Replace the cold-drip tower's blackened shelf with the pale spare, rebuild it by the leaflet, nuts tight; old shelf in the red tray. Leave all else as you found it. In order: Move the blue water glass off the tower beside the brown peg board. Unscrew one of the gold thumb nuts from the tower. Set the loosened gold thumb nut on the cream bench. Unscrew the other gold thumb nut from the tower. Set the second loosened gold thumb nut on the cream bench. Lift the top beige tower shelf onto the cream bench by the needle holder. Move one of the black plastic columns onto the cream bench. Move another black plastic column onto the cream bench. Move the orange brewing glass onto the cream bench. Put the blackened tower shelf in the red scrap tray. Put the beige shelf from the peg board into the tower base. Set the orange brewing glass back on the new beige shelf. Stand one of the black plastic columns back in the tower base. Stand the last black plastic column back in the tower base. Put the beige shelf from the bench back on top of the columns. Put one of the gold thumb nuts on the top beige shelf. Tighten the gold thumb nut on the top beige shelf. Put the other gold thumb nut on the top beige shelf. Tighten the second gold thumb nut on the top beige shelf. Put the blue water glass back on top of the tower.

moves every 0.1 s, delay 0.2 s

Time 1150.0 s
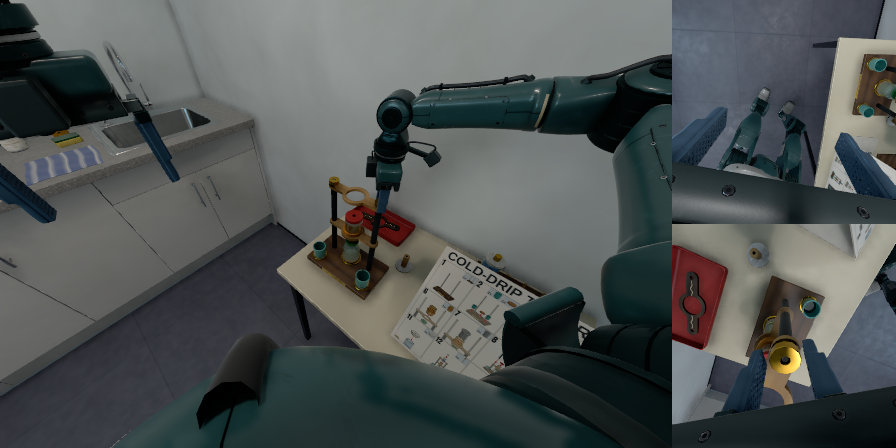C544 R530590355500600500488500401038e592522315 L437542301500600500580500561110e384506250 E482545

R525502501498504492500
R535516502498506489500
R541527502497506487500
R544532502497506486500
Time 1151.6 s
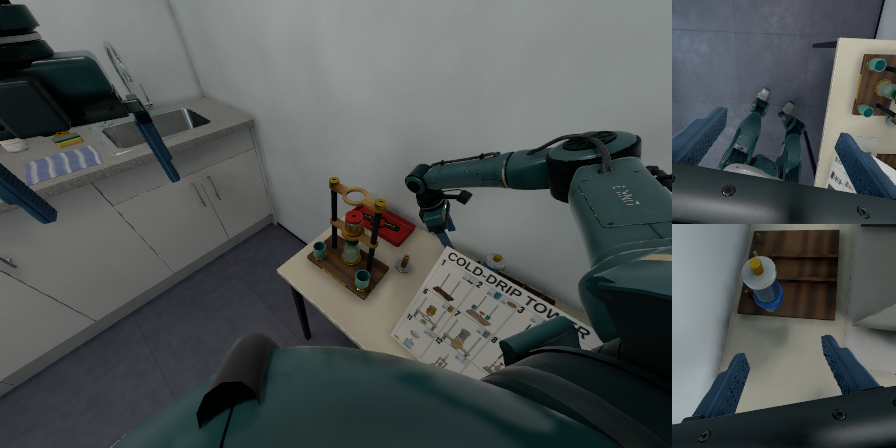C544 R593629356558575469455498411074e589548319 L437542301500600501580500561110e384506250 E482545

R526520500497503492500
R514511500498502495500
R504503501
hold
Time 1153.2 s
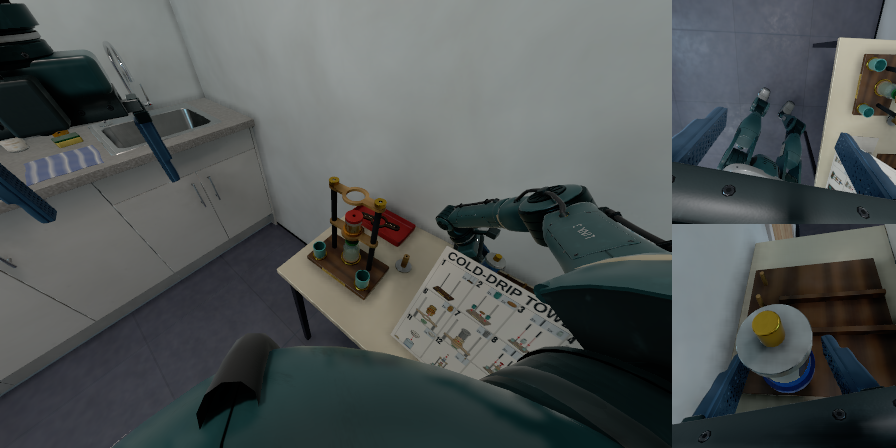C544 R625649345566564460449500414074e592562313 L437542301500600500580500561110e384506250 E482545

hold
R500500500500500500495
hold
hold
R500500500500500500495
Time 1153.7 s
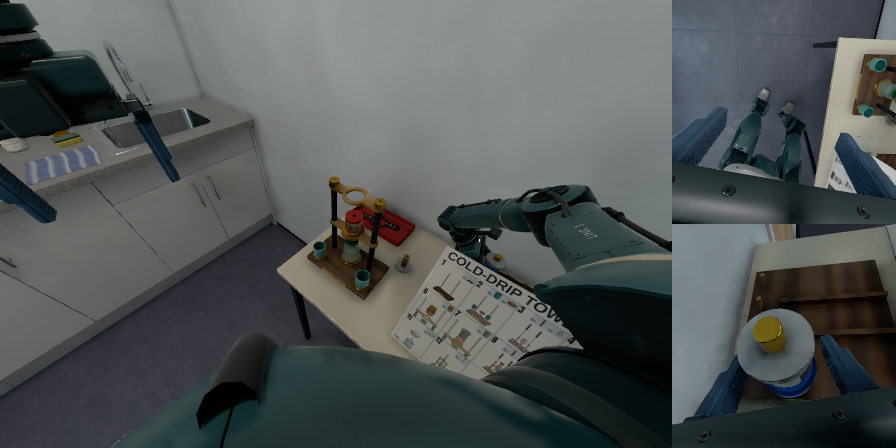C544 R625649345566564460449500414069e592562313 L437542301500600500580500561110e384506250 E482545

hold
R500500500500500500495
hold
R500500500500500500495
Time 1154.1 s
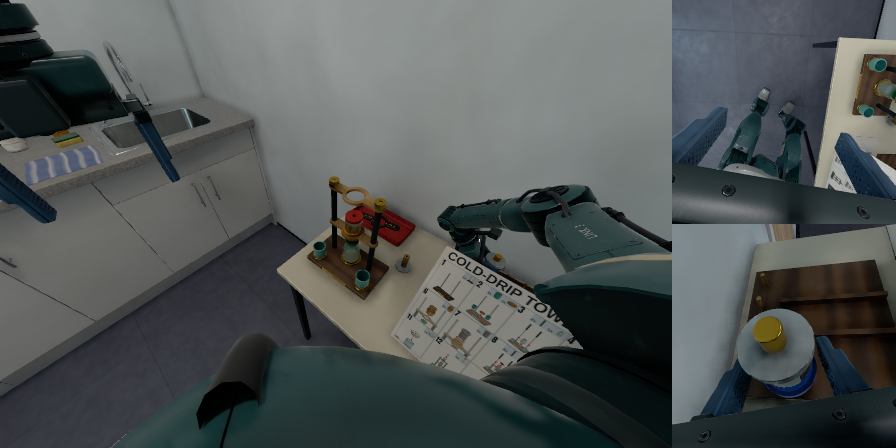C544 R625649345566564460449500414059e592562313 L437542301500600500580500561110e384506250 E482545

hold
R500500500500500500495
hold
R500500500500500500495
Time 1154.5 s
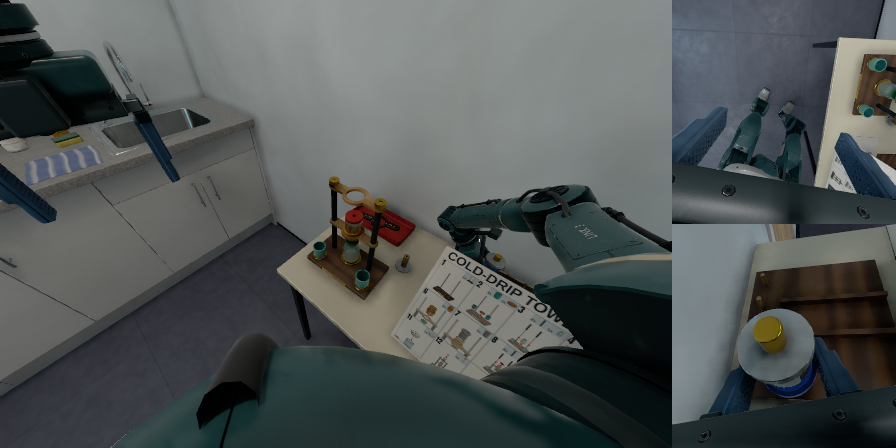C544 R625649345566564460449500414050e592562313 L437542301500600500580500561110e384506250 E482545

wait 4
R500489500
R499477500
R496467501
R491465500500499500500
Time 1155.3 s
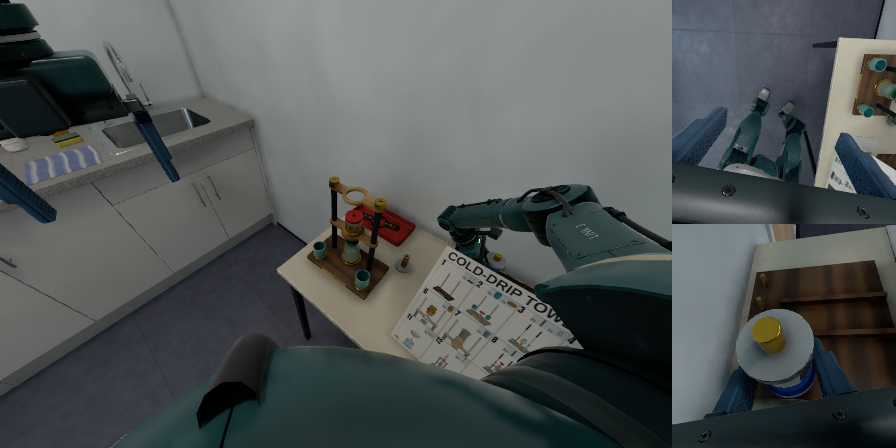C544 R625646345566564461449500414049e595558312 L437542301500600500580500561110e384506250 E482545

R489472501500495500500
R488481502500490499500
R483481502500488499500
R477475502500487500500
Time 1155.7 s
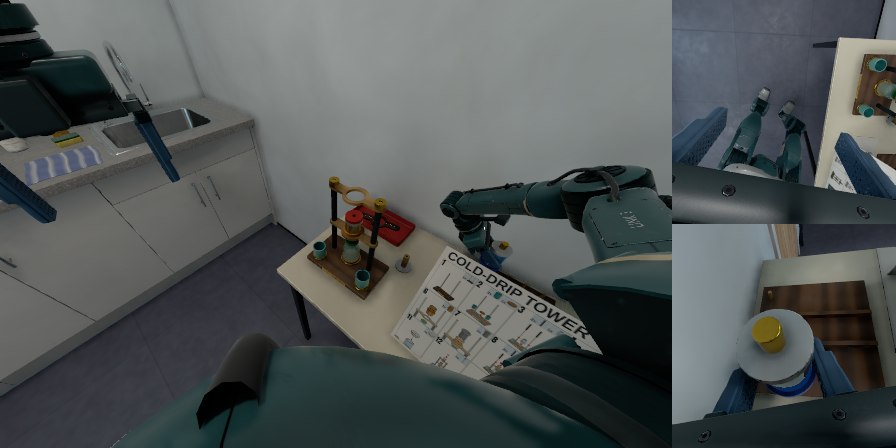C544 R621634346568565464453500412049e601550310 L437542301500600500580500561110e384506250 E482545

R475472501500486500500
R474472501500486500500
R474473502500486500500
R473473502500486499500
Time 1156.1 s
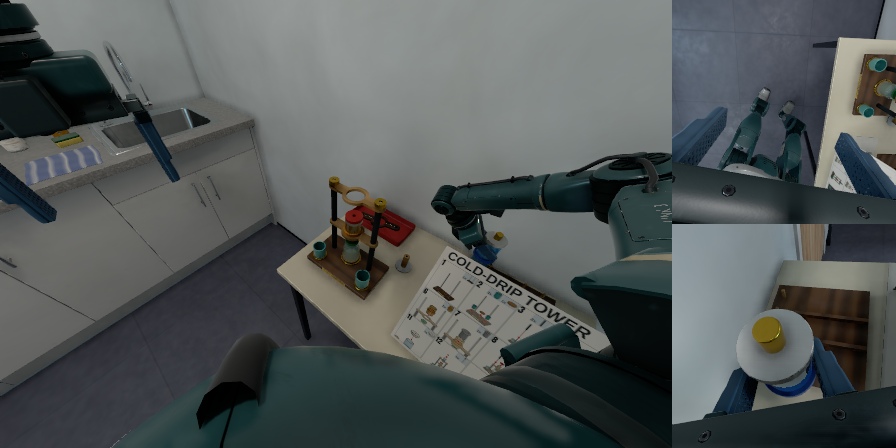C544 R611623346574565479473500404049e605544308 L437542301500600500580500561110e384506250 E482545

R474473502499487499500
R474473502499487500500
R474473502500486500500
R473472502500486499500
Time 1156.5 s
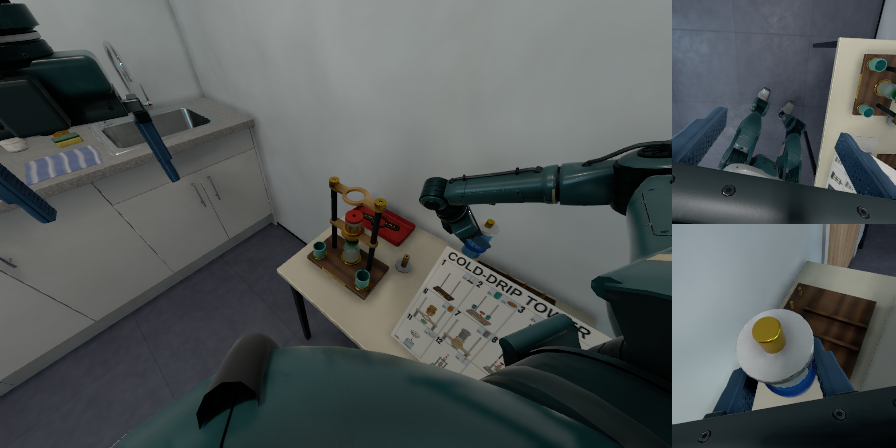C544 R600612347576564495493500400049e606540307 L437542301500600500580500561110e384506250 E482545

R472472502500486499500e495486504
R472473502500486500500e493484505
R472473502500486500500e494486504
R473473502500486500500e493489504
